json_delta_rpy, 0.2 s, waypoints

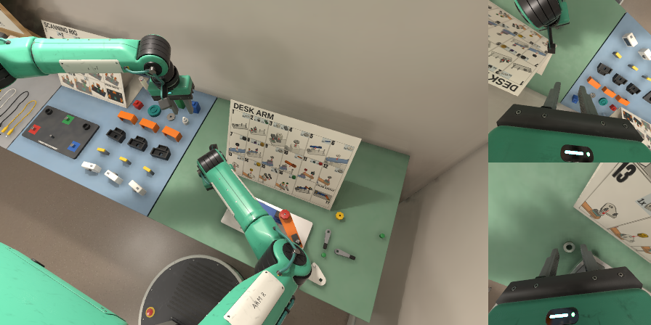R 524 -20 34, 0 0 -100, 70 -71 0, 44. L 624 116 321, 0 0 -100, -39 92 0, 37. Base. Camera 291 -330 968, 34 27 -90, 43 -90 -11

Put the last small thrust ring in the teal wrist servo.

{"right": {"position": {"x": -1.8, "y": -0.7, "z": -12.9}}, "left": {"position": {"x": 0.0, "y": 0.1, "z": 0.0}, "rotation": {"roll": 0.1, "pitch": 0.0, "yaw": 0.0}}, "base": {"forward": -0.1, "left": 0.0, "turn_left": 0.0}}
